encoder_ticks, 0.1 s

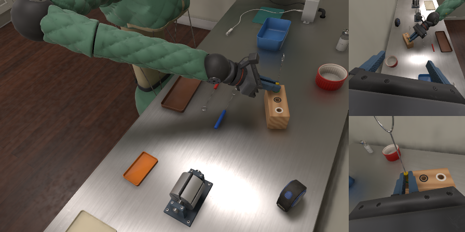R joints -54 121 38 109 -61 3 -19, 853 -312 82, 67 58 -45, 66 -75 1, 10. L joints 72 23 -38 99 -93 82 -27, 812 -34 309, 19 -78 -59, -97 -6 -23, 110. Torso joints 517. Camera 1070 -931 702, -49 42 -76, 76 64 -13
1438,3420,2482,3294,1357,2085,1826,10,2862,2310,1614,3178,985,2982,1741,110,517

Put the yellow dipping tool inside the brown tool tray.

1464,3420,2479,3296,1362,2102,1834,0,2862,2310,1614,3179,985,2982,1741,110,517
